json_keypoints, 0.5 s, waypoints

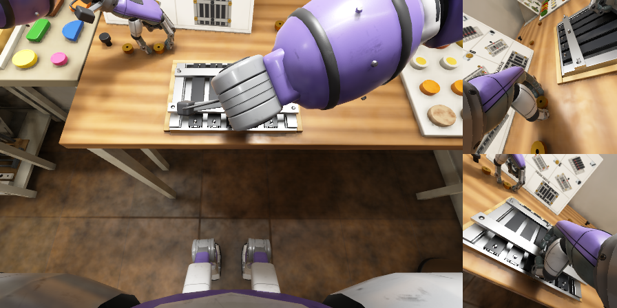R 394 -7 31, 0 0 -100, 100 -3 0, 9, tips 18 30 107, 20 62 108, 6 45 63, -10 43 56. L 601 194 17, 1 0 -100, -40 91 0, 38, tips 15 -20 125, 24 -73 125, 6 -73 126, -10 -40 66. Base. Head 0 69. Camera 132 0 434, 36 0 -93, 0 -100 0
{"right": {"points": [394.0, -7.8, 150.7, 379.7, -7.0, 30.7, 408.5, -8.0, 30.7], "thumb": [18.4, 30.1, 106.8], "index": [19.5, 62.3, 108.0], "middle": [6.1, 45.4, 62.7], "ring": [-10.0, 43.0, 56.1]}, "left": {"points": [600.7, 194.0, 137.0, 589.9, 220.4, 17.0, 613.1, 167.7, 17.1], "thumb": [15.2, -20.3, 124.6], "index": [23.5, -73.1, 125.1], "middle": [6.0, -72.7, 125.6], "ring": [-9.8, -40.2, 65.8]}, "base": [0.0, 0.0, 0.000], "head": [-0.001, 1.200]}

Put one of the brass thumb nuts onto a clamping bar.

{"right": {"points": [394.2, -7.8, 140.1, 384.3, -7.2, 20.1, 404.3, -7.9, 20.2], "thumb": [19.8, 41.6, 101.7], "index": [19.9, 50.7, 101.8], "middle": [6.2, 45.4, 62.8]}, "left": {"points": [600.6, 194.0, 137.0, 589.7, 220.5, 17.0, 613.1, 167.5, 17.1], "thumb": [15.3, -20.0, 124.6], "index": [23.3, -73.7, 125.9], "middle": [5.9, -72.9, 125.7], "ring": [-9.8, -40.1, 65.2]}, "base": [0.1, 0.0, 0.000]}
